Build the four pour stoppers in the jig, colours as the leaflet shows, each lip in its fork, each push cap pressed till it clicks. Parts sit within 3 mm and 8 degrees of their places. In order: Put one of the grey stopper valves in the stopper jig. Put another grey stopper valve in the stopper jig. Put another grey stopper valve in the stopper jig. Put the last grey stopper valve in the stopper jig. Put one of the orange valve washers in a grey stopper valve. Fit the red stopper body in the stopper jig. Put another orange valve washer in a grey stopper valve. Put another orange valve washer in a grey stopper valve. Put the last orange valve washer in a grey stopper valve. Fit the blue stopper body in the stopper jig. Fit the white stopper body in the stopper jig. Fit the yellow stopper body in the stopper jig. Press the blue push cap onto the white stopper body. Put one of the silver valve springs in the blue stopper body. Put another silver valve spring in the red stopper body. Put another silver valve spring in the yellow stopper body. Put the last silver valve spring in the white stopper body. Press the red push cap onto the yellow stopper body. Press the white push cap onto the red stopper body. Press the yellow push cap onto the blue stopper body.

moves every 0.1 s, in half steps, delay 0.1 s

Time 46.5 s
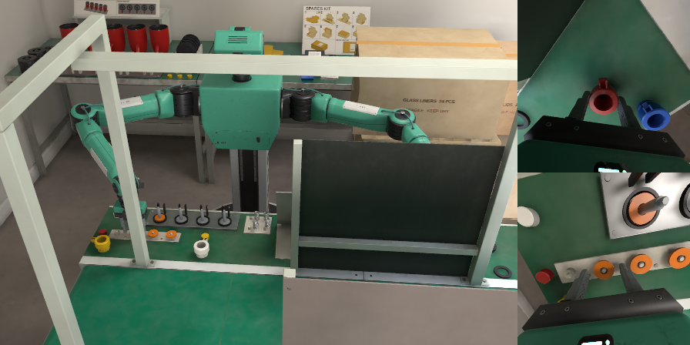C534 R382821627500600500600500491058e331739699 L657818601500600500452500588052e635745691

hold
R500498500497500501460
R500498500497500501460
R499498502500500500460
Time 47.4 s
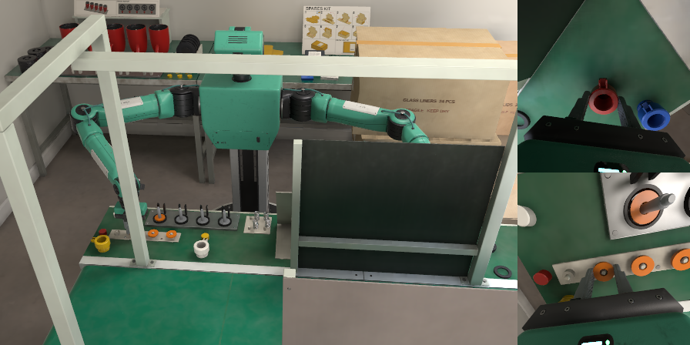C534 R382823627499600499600500491037e331739699 L657818601500600500452500588052e635745691

R511450508e502476501 L494442511
R526438516 L486424522500502500500
R551442527 L468430549500510500500
R574456536 L449450575500520500500
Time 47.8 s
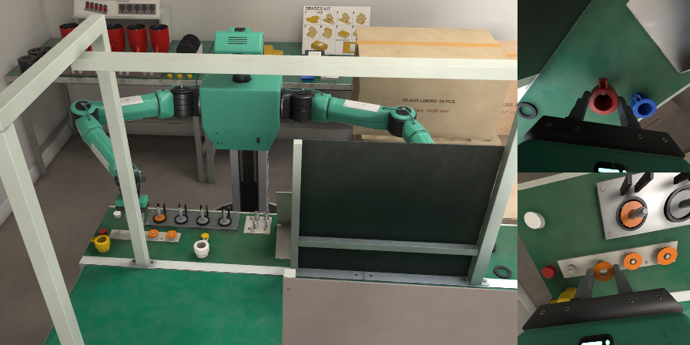C534 R385813628499600499600500491037e331735701 L656807603500600500453500588052e637744695

R585470540501500498500 L436472593502534501500
R591482541 L425486601502550501500
R589488542e527484458 L411492593501562503500
R585490540 L397494577501568503500
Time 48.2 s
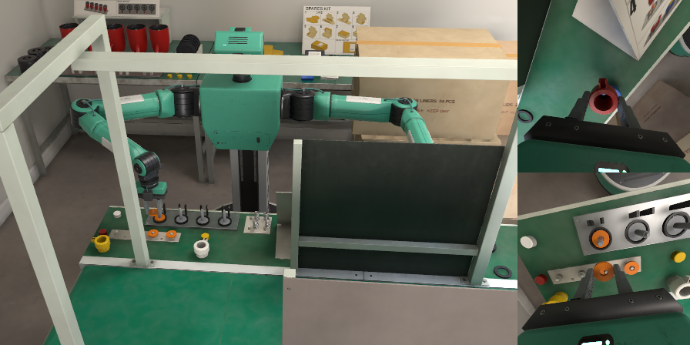C534 R403806636500600499600500491037e334732695 L642800622501600499477501597052e643744716

R575492534 L383496556502572501500
R558496528 L377496537502574501500
R537498519 L371494523502574501500
R525504513 L367494516502574501500
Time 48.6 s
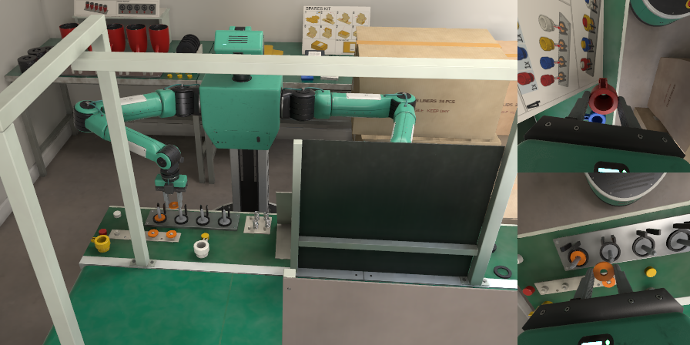C534 R419804643500600500600500491037e340729687 L621799634501600499523501597052e644744724

R511508506 L366494514502572501500
R501508503 L368494515502572501500
Re500506500 L368494515502574501500e485488425
R499502502 L369494513499574502500
